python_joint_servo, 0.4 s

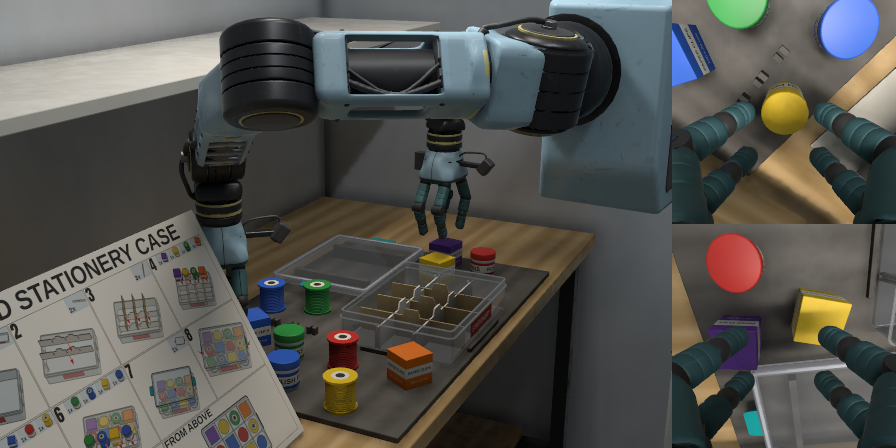R joints 82 59 -101 113 79 -74 -35, 423 -232 101, 0 1 -100, 0 100 1, 46, tips 19 -31 131, 19 31 131, -19 31 131, -19 -30 131. L joints 100 52 -124 97 93 -63 -1, 479 273 96, 0 0 -100, -73 69 0, 39, tips 19 28 131, 19 -27 131, -19 -28 131, -19 27 131. Torso joints 729. Base. Camera -291 1129 580, 54 -79 -30, -83 -56 -1
right.servo_j([1.424, 1.036, -1.766, 1.968, 1.372, -1.297, -0.606])
right.gripper.move(0.046)
right.move_thumb(0.019, -0.031, 0.131)
right.move_index(0.019, 0.031, 0.131)
right.move_middle(-0.019, 0.031, 0.131)
right.move_ring(-0.019, -0.030, 0.131)
left.servo_j([1.739, 0.909, -2.160, 1.698, 1.622, -1.103, -0.012])
left.gripper.move(0.039)
left.move_thumb(0.019, 0.028, 0.131)
left.move_index(0.019, -0.027, 0.131)
left.move_middle(-0.019, -0.028, 0.131)
left.move_ring(-0.019, 0.027, 0.131)
torso.move(0.729)
base.move(0.000, 0.000, 0.000)

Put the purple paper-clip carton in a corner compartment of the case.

right.servo_j([1.410, 1.113, -1.755, 1.878, 1.399, -1.275, -0.729])
right.gripper.move(0.052)
right.move_thumb(0.019, -0.034, 0.131)
right.move_index(0.019, 0.034, 0.131)
right.move_middle(-0.019, 0.034, 0.131)
right.move_ring(-0.019, -0.034, 0.131)
